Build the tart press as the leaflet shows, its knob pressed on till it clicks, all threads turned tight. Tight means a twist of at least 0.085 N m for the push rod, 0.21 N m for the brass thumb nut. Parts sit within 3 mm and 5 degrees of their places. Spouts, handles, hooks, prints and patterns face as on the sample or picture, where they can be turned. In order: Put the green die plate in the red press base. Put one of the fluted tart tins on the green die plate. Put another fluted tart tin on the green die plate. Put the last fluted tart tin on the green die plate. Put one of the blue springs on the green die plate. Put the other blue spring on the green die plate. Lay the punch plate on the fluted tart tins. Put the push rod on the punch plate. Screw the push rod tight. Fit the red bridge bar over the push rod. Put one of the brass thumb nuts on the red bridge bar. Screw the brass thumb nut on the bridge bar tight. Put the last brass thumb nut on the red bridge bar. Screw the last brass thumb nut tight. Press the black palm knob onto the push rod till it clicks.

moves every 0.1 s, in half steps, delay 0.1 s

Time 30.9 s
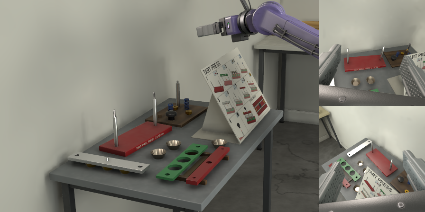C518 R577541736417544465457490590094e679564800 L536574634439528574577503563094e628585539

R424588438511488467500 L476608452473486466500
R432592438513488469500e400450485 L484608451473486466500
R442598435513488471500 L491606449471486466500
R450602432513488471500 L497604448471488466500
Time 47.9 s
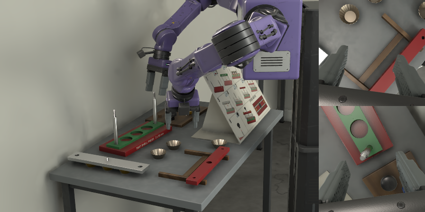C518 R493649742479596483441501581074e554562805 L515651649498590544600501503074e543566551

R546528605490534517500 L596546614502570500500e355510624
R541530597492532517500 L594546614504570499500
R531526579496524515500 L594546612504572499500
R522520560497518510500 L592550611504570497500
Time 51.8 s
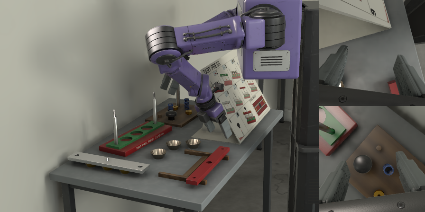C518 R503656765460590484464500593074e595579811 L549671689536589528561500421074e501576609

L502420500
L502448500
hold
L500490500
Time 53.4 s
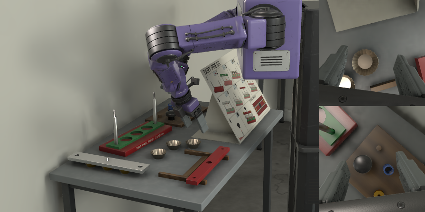C518 R503656765460590484464500593074e595579811 L527670691536589529564499423074e502575605

L494516501
L498504500500500502500
hold
hold
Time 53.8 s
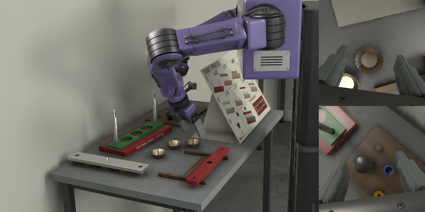C518 R503656765460590484464500593074e595579811 L526673692535589529564500423074e502578606

L500512500
L502526500
L502538500
L500542500
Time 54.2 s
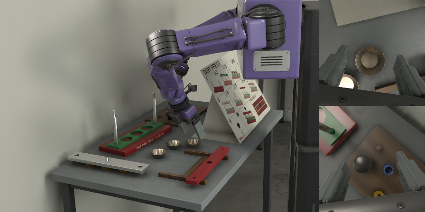C518 R503656765460590484464500593074e595579811 L526676692535589529564500423074e502579606

L500538500
L500532498
L500520498
hold
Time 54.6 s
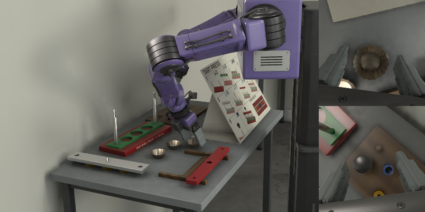C518 R503656765460590484464500593074e595579811 L526682692535589529564500423074e502583608

L500502500
L500500500500500500476
hold
hold
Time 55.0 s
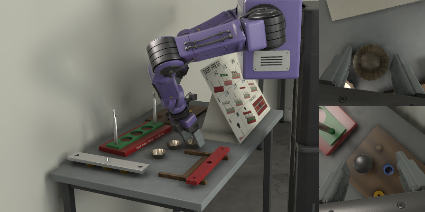C518 R503656765460590484464500593074e595579811 L526683691535589529564500423053e503584608

hold
hold
L500500500500500500496
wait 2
L500484500500498500500
L498468502500494500500
L489450510500484500500
L476442519500474500500
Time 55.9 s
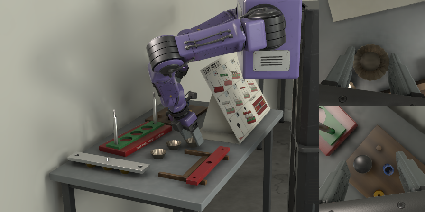C518 R503656765460590484464500593074e595579811 L526680692535589529565500424053e502583607

L460440534500464500500
L445446544500460500500
L433458553500458500500
L427468558500456500500
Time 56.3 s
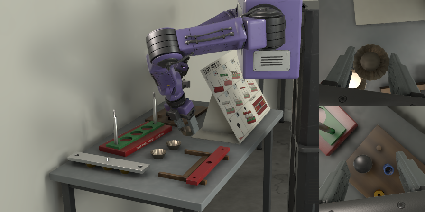C518 R503656765460590484464500593074e595579811 L520671696528589535578500437053e502577606

L423476561500456500500
L421480561500456502500
L421484561500456502500
L421488561502456502500
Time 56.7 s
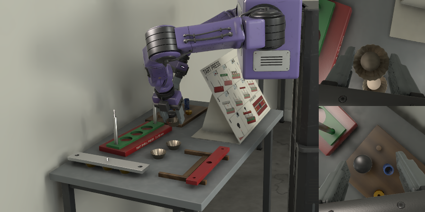C518 R503656765460590484464500593074e595579811 L507666707519589541592499460053e501576611

L421492561502456500500
L421496561500456500500
L425500557500458502500
L430506552500462502500
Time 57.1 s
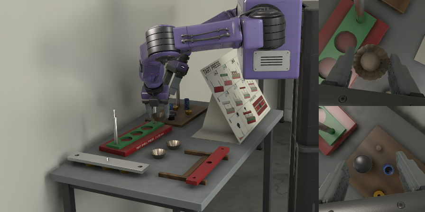C518 R503656765460590484464500593074e595579811 L495664716509589545598499482053e501577619

L449514539500470502500
L465518525500478502500
L483514510500488502500
L492508503
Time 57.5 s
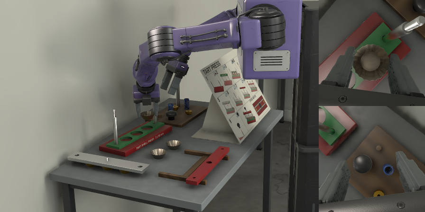C518 R503656765460590484464500593074e595579811 L483666725498589545600500505053e502580627

L498502500500498500500
hold
hold
L502514500
L502530500
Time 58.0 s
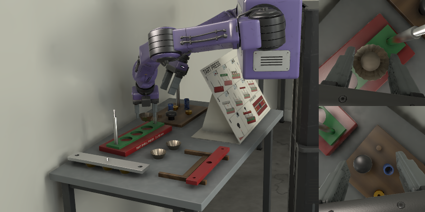C518 R503656765460590484464500593074e595579811 L482667726497589545600500508053e502580628

L502542500
L502544500
L502540498
L502530498500500500510
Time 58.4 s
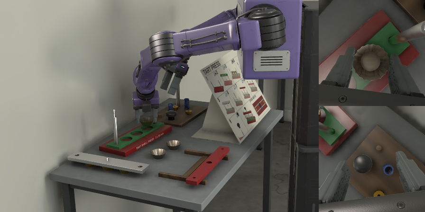C518 R503656765460590484464500593074e595579811 L482673726497589545600500508053e503584629

L500516498500500500509
L500506500
L500502500
hold
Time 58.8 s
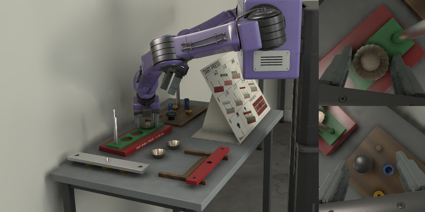C518 R503656765460590484464500593074e595579811 L482677726497589545600500507062e504587630

hold
L500484498
R499500496 L499468496500496500500
R501498480500498498500 L499454478500490500500e487454476
R504498457500494498500 L502454455500482500500
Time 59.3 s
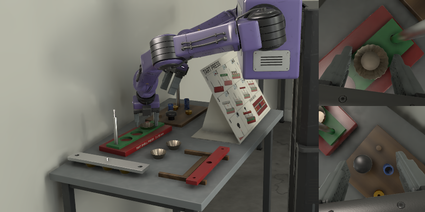C518 R503656765460590484464500593074e595579811 L482676725497589545600500508062e503585629

R509498420499488496500 L505456419500474500500
R513500389499484494500 L507460388500466500500
R516500363499482492500 L506464364498460500500
R514502351499480492500e334446482 L502470350498456498512
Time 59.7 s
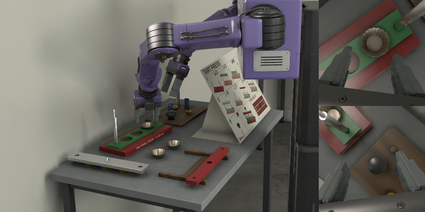C518 R504656754463591482459501591074e586575812 L483667714490589544598500522062e501574618

R507506346499482494500 L495472345498454498500
R497508343499484496500 L487472346498454498500
R485510341498486500500 L477472348498454498500
R477512342499488504500 L466472349498454498500
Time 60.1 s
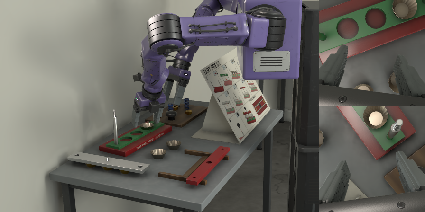C518 R506657728469593479450503586074e555566806 L482661688479590539588500547074e504566597

R469520343497488506500 L453472349498454498500
R463526346495490509500 L444474352498456498500
R462536350495492507500 L434474357498456498500
R462544356497492506500 L429478362498456498500
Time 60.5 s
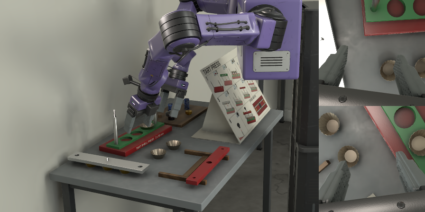C518 R501660701468592476443502582074e528568787 L475656662470590532572500569074e513562577

R464550368497492506500e440562381 L429484374498458498500
R466550381499494508500e457560393 L437494389498464498500
R474540409499496506500 L453508420498472498500
R479528434 L471518449498480500500
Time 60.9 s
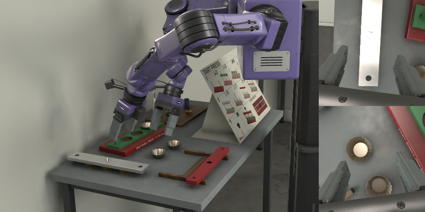C518 R495669677467590473440501580074e516578765 L463653640464590523553499585074e522561566

R487516465 L487516476
hold
L498502498500498500500
hold
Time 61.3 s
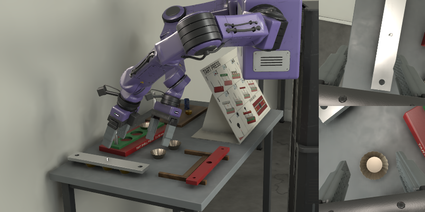C518 R492673669465590473439500579074e514582757 L459656633462591519545500589074e523562565

hold
R500514500
R500528498
R500540500
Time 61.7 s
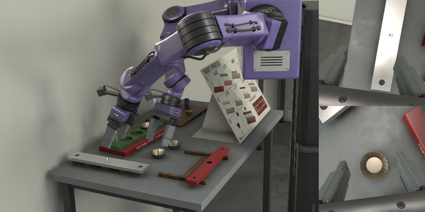C518 R492673669465590473439500579074e514583757 L459656633462591519545500589074e523562565

R500542500
R500540500
R500532500
R500520500
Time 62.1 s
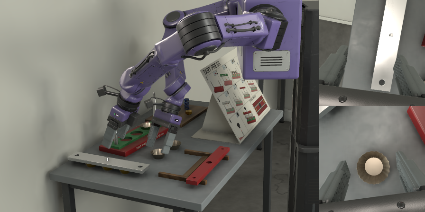C518 R492680669465590473439500579074e515587755 L459656633462591519545500589074e523562565

hold
hold
R502500500500500500476
hold
hold
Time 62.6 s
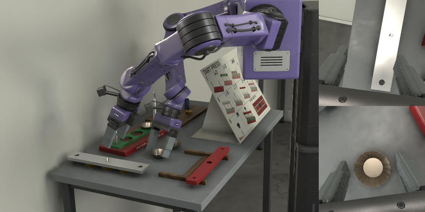C518 R492683669465590473439500579074e515589755 L459656633462591519545500589074e523562565

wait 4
R500500502500500500496
hold
hold
hold
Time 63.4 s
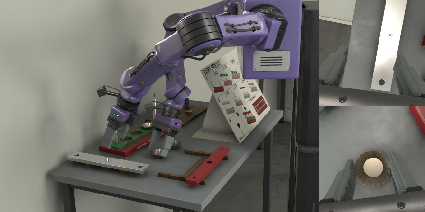C518 R492683669465590473439500579053e515589755 L459656633462591519545500589074e523562565

R498484500
R495468505
R478452517500504500500
R460448536500506500500
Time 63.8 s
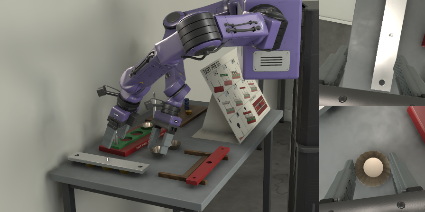C518 R492679669465590473439500579053e515588756 L459656633462591519545500589074e523562565

R437446557500508500500
R421448573500508500500
R410452581500508500500
R407458585500508500500
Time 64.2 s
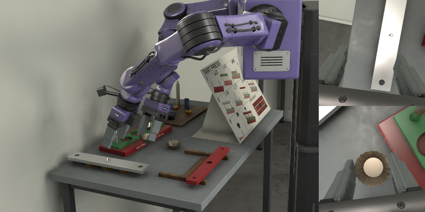C518 R481670679464590475443500582053e515580763 L459656633462591519545500589074e523562565

R412470580500508500500
R421480571500510500500
R441498554
R460510536
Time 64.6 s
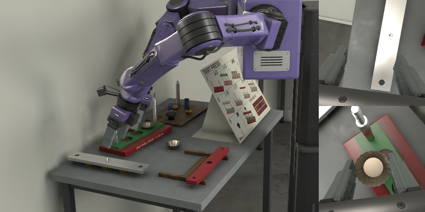C518 R466665692463590476447500585053e518575771 L459656633462591519545500589074e523562565

R480512517
R493508507
hold
hold
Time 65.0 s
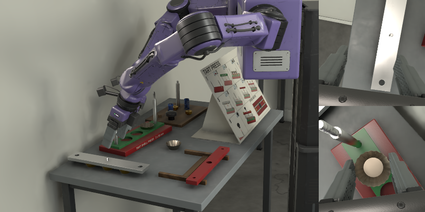C518 R462667696462590477448500585053e519576772 L459656633462591519545500589074e523562565

hold
R504514499
R506528497
R506542497
R502544498
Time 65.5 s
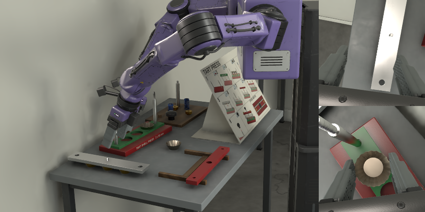C518 R463669696462590477448500585053e519577772 L459656633462591519545500589074e523562565

R500540500
R500528500500500500510
R502516500500500500509
R500506500
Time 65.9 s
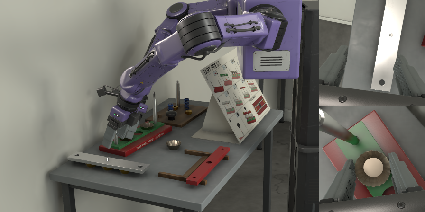C518 R463676695463590477448500585055e518581770 L459656633462591519545500589074e523562565

hold
hold
hold
R502484500500498500500
R506468499500496500500
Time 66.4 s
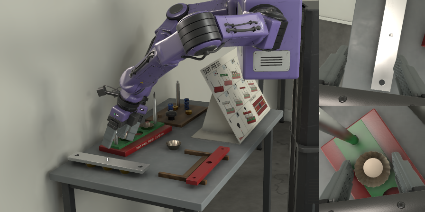C518 R463677695463590477448500585062e518582769 L459656633462591519545500589074e523562565

R522458495500484500500
R543462492500472500500
R579470485500454500500
R612478479500438500512
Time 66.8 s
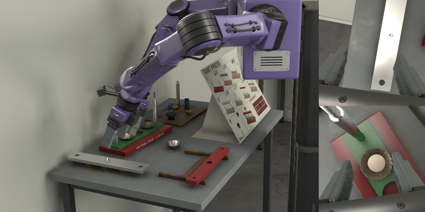C518 R466671695464590474441500581062e519577772 L459656633462591519545500589074e523562565

R636486474500428500500
R648494472500422500500
R642504473500426498500
R628514477500432498500
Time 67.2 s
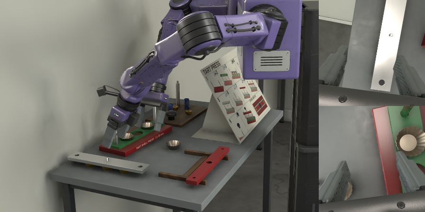C518 R487668691477590462414499552074e522572778 L459656633462591519545500589074e523562565

R595522483500446498500
R565528489500460498500
R534522495
R514512498500490500500
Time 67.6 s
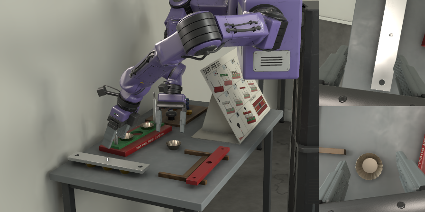C518 R505671687491590457402500519074e521571777 L459656633462591519545500589074e523562565

hold
hold
hold
R500514498
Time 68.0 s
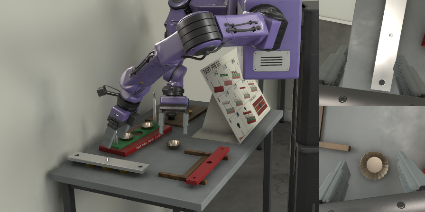C518 R507673687493590456401500515074e521571776 L459656633462591519545500589074e523562565

R500528498
R500540498
R500542500
R500538500
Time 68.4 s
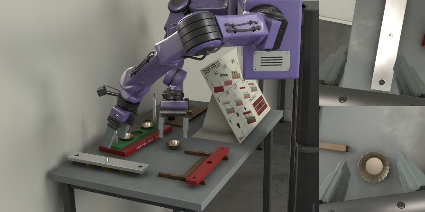C518 R507677687493590456401500515074e520574775 L459656633462591519545500589074e523562565

R500532500
R500520500
hold
hold
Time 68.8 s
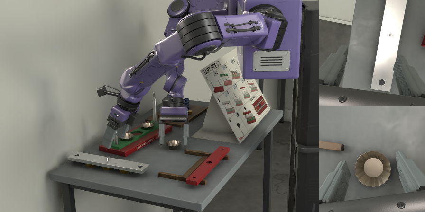C518 R507682687493590456401500515074e520578774 L459656633462591519545500589074e523562565

R500498502500500500476
hold
hold
R500500500
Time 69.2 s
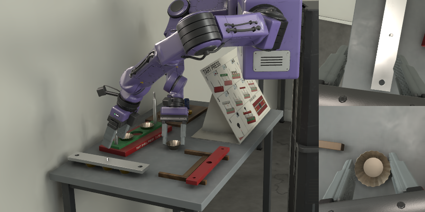C518 R507683687493590456401500515054e520578774 L459656633462591519545500589074e523562565

hold
R500500500500500500495
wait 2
R498484500500504500500
R492468503500508500500
R478454513500518500500
R459452526500528500500
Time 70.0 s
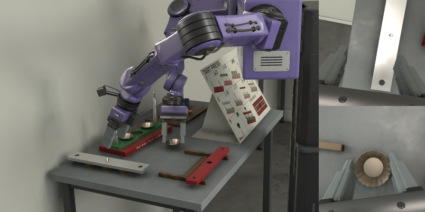C518 R507680687493590456401500517054e520577775 L459656633462591519545500589074e523562565

R440452536500538500500
R429456544500544500500
R422460549500546500500e525488537
R418466551500548500500
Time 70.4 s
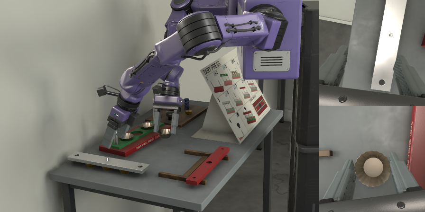C518 R498672692484590459407500536054e524573781 L459656633462591519545500589074e523562565

R416470554500548500500
R416474554500546500500
R420480551500544500500
R426488548500540500500
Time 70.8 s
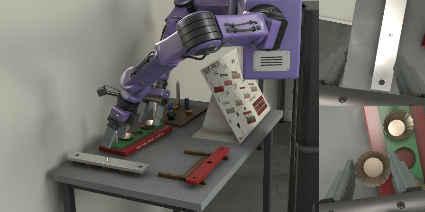C518 R485667700475590464419501558054e527571785 L459656633462591519545500589074e523562565

R444500536500532500500
R465512525500524500500
R483512512500514502500
hold
